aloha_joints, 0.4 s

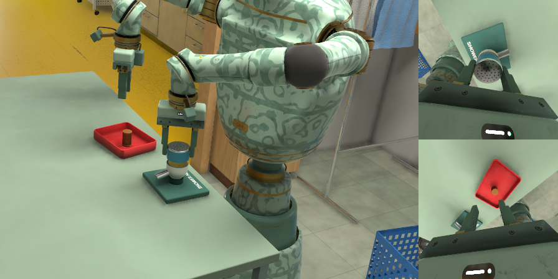R joints 115 40 -107 112 -108 95 -95, 442 -165 175, 1 0 -100, -71 -71 -1, 46. L joints 105 22 -109 103 120 -87 152, 439 69 102, -1 1 -100, 74 -68 -1, 55. Torso joints 338. Camera 1251 981 722, -64 -64 -43, -74 67 11
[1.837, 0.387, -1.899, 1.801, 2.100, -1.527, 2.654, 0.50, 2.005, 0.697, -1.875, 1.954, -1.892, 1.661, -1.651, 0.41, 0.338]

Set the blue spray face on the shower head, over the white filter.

[1.815, 0.381, -1.906, 1.793, 2.074, -1.514, 2.651, 0.41, 2.004, 0.697, -1.875, 1.952, -1.892, 1.660, -1.653, 0.41, 0.338]
